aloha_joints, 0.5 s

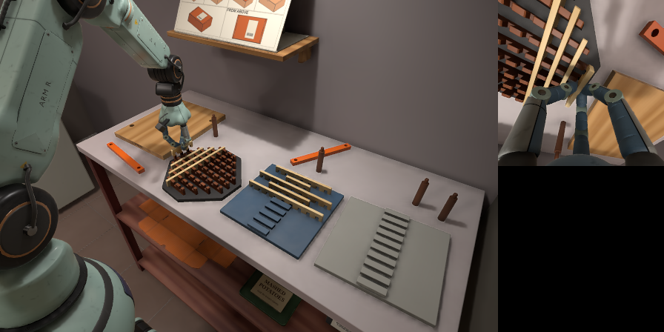R joints -22 34 98 -3 42 -59, 469 193 919, -1 0 -100, 12 99 0, 4, tips 0 -15 146, 6 5 146, -6 5 145. Torso joints 292. Camera -14 -470 1455, 61 48 -63, 60 -80 -3
[-0.379, 0.586, 1.717, -0.060, 0.740, -1.029, 0.03, 0.000, -0.015, 0.146, 0.006, 0.005, 0.146, -0.006, 0.005, 0.145, 0.292]

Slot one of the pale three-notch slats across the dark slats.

[-0.400, 0.597, 1.715, -0.114, 0.737, -0.980, 0.00, 0.000, -0.004, 0.142, -0.005, -0.003, 0.139, 0.004, -0.002, 0.139, 0.292]
